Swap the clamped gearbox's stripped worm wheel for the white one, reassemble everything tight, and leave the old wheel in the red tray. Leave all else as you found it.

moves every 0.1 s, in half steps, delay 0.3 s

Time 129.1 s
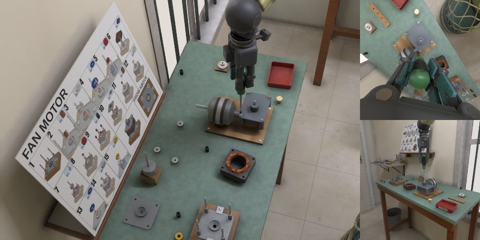C553 R517754473499600500515500401031e600665555

R500500496500604500500
R500502498500600500500e497474484
R500506500500566500500
R498512498
R500510498500504500500
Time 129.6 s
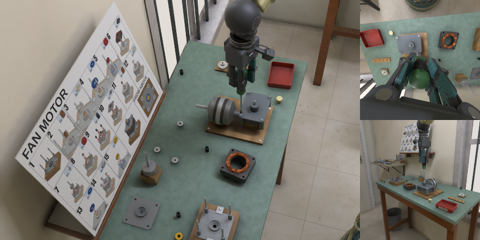C553 R517754472499600500427500432031e599658551

hold
hold
hold
R500502502500456498500e501518510
R502504502500412498500
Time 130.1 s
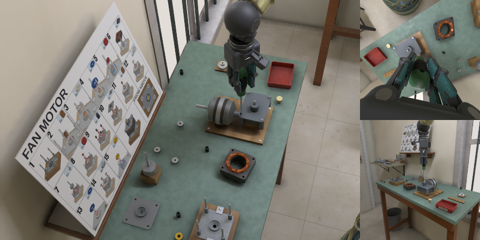C553 R517756472500600500410500457031e598656549

R502504502500394500500e503532518
R502504502500394500500
R500504504500394498500e501532516
R500504504500396498500
R500504502500396500500e501526512
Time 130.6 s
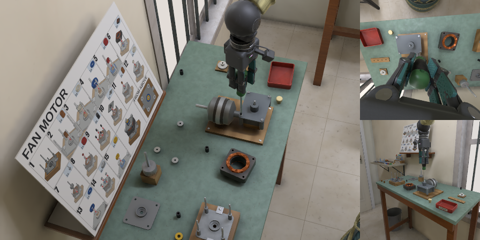C553 R517756472499600500443500418031e599660552

R500504502500398500500e501528512
R500504502500398500500e499530510
R498504502500398500500
R498504502500398500500e498520506
R498504500500396500500e498526508
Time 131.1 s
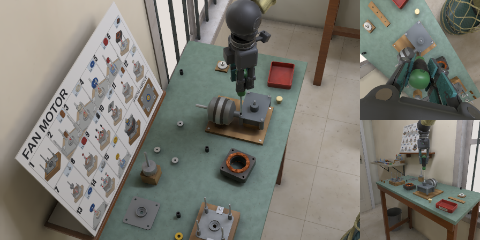C553 R517756473499600500535500406031e599667555

R498504500500398500500
R498504500500398500500e498522506
R498504500500396500500
R498504498500396500500e496522504
R498504498500398500500e496524504
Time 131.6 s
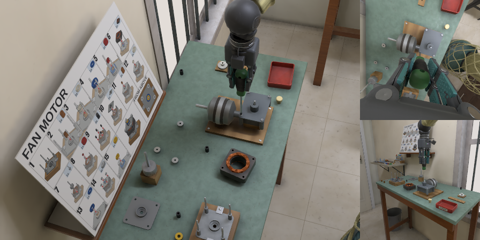C553 R517756474499600499597501474031e599672557

R498504498500398500500
R498504498500396500500e498522506
R500504498500398500500
R500504498500398500500e498518504
R500504498500396500500
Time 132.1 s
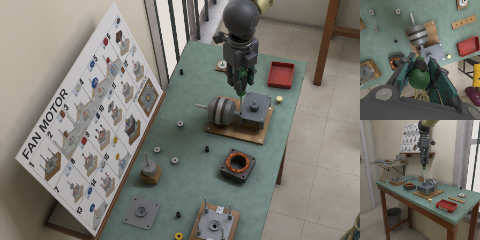C553 R516756473499600499577501564031e599677558

R500504498500398500500e498516502
R500504498500398498500e496520502
R500502498500402498500
R502496498500436500500
R502488500500480500500e502502502
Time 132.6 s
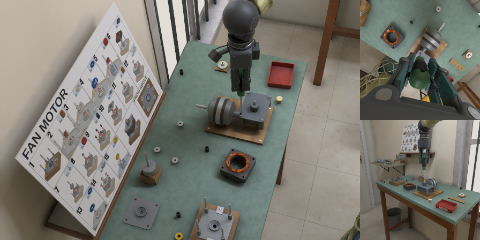C553 R516756473499600499492501600031e598681559

R500486500500534500500e502496500
R498492500500580500500e502488498
R498498502502600500500e502484498
R500498502500602500500
R502498502500602500500e504482498
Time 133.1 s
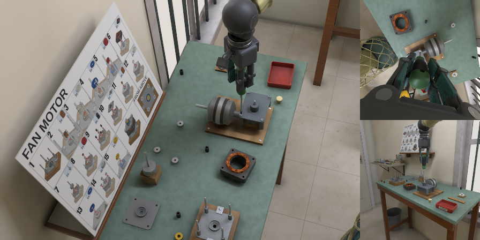C553 R516754473500600499458501591031e598682559

R502498502500602500500e502490498
R502500500500600500500
R500500500500600500500e502484496
R502498500502602500500
R502498500502600500500e502482496
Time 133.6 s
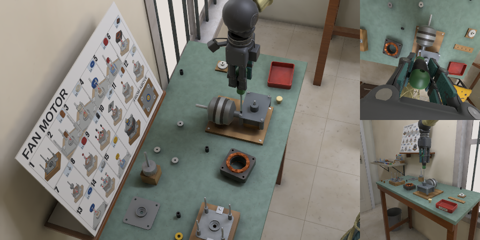C553 R516754473500600499550501587031e599678559

R502498500500600500500
R502500500500602500500e502484496
R504498500500600500500
R504498498500600500500e502480494
R502498498500602498500e498484492
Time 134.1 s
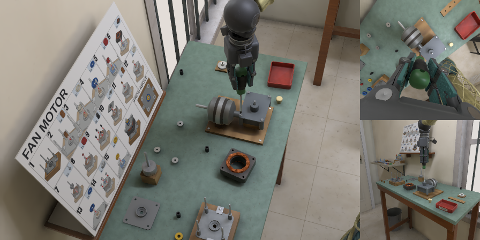C553 R516754474499600499599501510031e600673558

R502500498500602498500
R500500498502600500500e497480490
R502498496502600500500
R502498496500600500500e499476490
R500498498500600500500e499478490
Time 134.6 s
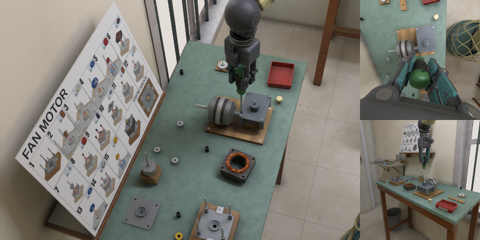C553 R517754474499600499566500425031e600667556

R500498498500602500500
R500500498500604500500e497474484
R500498496502604500500e497476486
R500500496502606500500
R498502498500600500500e497472482
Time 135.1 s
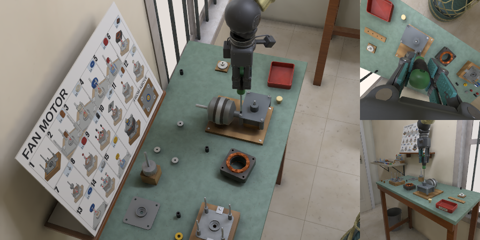C553 R517754473499600500477500403031e599661553

R498506498500564500500
R500512500500524500500
R500508500
hold
hold
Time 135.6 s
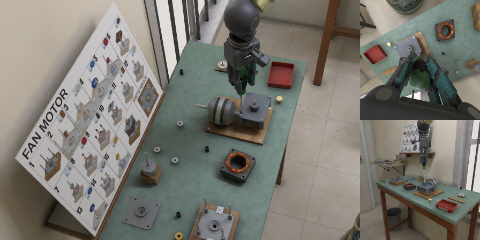C553 R517755472500600500411500455031e598654549

R502502500500456500500e498518508
R502504500500412500500e501530516
R502504502500396500500e501534518
R502504502500394500500
R500504502500394498500e501530516
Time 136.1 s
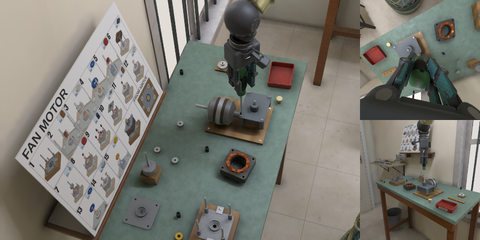C553 R517756472500600500416500446031e598656549

R500504502500396498500
R500504504500398500500e501530514
R500504502500398500500
R498504502500398500500e501528512
R498504502500398500500
